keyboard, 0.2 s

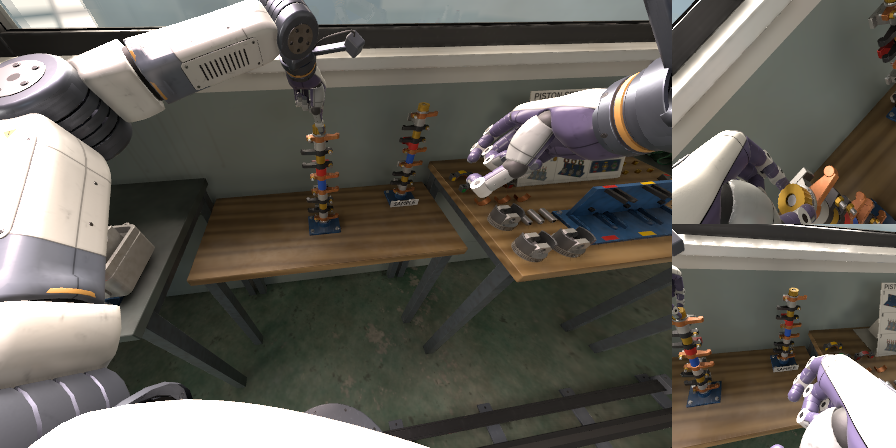R 178 171 260, -46 87 19, 38 0 92, 28, tips 16 17 106, 16 76 107, 6 44 74, -10 40 66, -21 39 60. L -46 228 560, -1 100 0, -11 0 -99, 11, tips 28 -28 123, 15 -64 125, 7 -44 65, -10 -41 58, -21 -40 52. Base. Head 12 46. Camera 584, 0 72 69, 100 0 0

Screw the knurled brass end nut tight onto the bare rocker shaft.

L> w1 q14 x11 thumb -3 0 1 middle 0 -1 0 ring -1 -1 -1
